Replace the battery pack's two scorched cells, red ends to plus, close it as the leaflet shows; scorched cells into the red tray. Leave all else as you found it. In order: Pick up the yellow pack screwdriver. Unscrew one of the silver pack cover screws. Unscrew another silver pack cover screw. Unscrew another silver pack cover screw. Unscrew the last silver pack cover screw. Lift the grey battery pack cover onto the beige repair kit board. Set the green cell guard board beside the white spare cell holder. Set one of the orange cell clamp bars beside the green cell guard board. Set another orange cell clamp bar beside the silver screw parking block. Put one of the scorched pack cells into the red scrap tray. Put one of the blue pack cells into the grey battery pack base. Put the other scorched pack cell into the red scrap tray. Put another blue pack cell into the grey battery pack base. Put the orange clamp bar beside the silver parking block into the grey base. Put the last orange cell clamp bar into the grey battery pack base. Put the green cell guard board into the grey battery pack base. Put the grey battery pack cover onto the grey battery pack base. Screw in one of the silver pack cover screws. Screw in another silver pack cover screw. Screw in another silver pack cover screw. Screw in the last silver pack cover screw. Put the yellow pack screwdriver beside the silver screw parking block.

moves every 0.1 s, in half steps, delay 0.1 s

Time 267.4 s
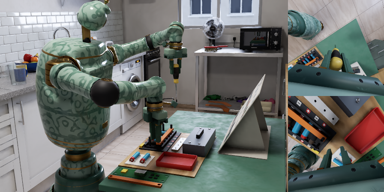C515 R512630568500600500558500419028e472564509 L542581674499600507593498537029e512544733

R537482612500446498500
R538482610500448498500
R531492595502454498500
R521514564502468498500
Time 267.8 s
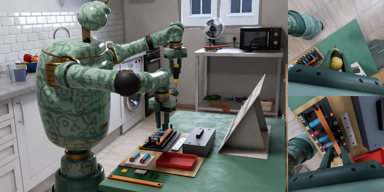C515 R521626593500600499586499448028e488560529 L542581674499600507593498537029e512544733

R511526533502482498500
R504516511500492500500
hold
hold
